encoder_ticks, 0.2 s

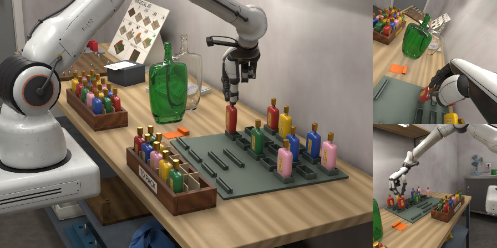R joints -9 44 74 28 58 -101, 734 240 151, 0 0 -100, 36 93 0, 6, tips 22 52 177, 34 80 178, 9 79 178, -14 57 85, -30 57 77. Torso joints 538. Base. Camera -211 -1328 742, 42 84 -35, 89 -45 0
1941,2550,2895,2362,2709,903,6,22,52,177,34,80,178,9,79,178,-14,57,85,-30,57,77,538,0,0,2048

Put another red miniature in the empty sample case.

1967,2460,3022,2387,2700,846,0,22,62,174,33,76,177,9,73,175,-15,58,81,-29,58,75,538,0,0,2048
